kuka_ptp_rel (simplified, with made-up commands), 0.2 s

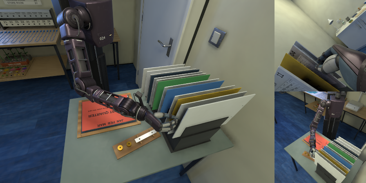R joints 26 21 -13 77 32 -7 84, 679 -192 248, 71 71 4, 71 -71 -1, 0, tips 13 33 104, 18 45 105, 4 45 105, -11 45 103, -23 42 92. Torso joints 739. Base. Camera 703 -518 660, -39 61 -70, 81 59 6

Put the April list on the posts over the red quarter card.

PTP_REL {A1 -4.78, A2 6.56, A3 0.50, A4 5.24, A5 3.72, A6 0.66, A7 1.93}
